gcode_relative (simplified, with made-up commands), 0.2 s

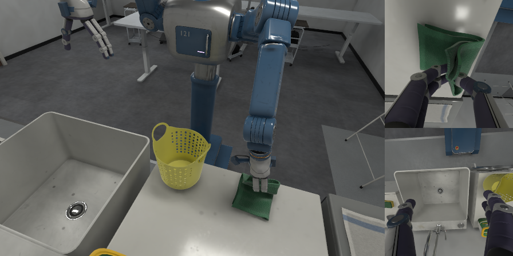R 547 -225 392, 0 0 -100, 0 100 0, 126, tips 0 -75 146, 12 74 147, -12 74 147. L 619 383 71, -4 24 -97, -100 -6 3, 0, tips 0 11 147, 12 -5 147, -12 -5 147. Camera 1067 277 650, -72 -21 -66, -31 95 4

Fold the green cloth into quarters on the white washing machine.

T2 G91 G1 X0.7 Y-1.3 Z0.1
